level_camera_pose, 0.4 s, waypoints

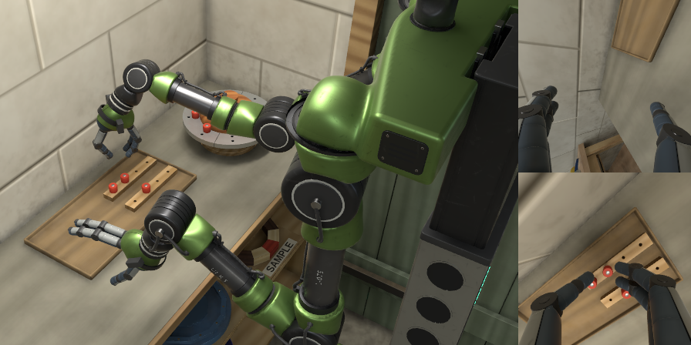R -312 1074 1304, -5 100 8, 90 1 43, 29, tips 0 -24 145, 12 22 147, -12 22 146. L -278 1001 888, -84 46 28, 44 89 -15, 126, tips 0 75 145, 12 -74 147, -12 -74 147. Base. Camera 1180, 3 65 76, 100 -4 0
R422768576495600508590501543029t500500500i500500500m500500500 L430750472416546528544589485126t500500500i500500500m500500500 B500500500

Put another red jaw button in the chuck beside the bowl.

R425778572500600500592500538029t500499500i500499500
